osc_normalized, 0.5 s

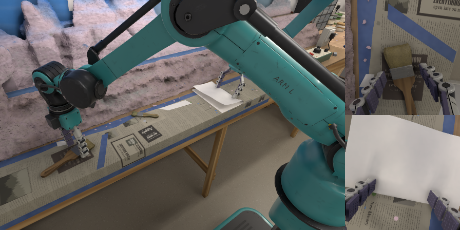R 573 -130 12, 0 42 -91, 100 0 0, 101. L 568 574 30, 0 0 -100, -95 -33 0, 67. Camera 15 598 558, 62 -46 -63, -57 -82 4

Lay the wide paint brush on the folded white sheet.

[0.000, 0.001, 0.000, 0.000, 0.000, 0.000, -0.71, -0.002, 0.003, -0.011, 0.000, 0.000, 0.000, 0.36]
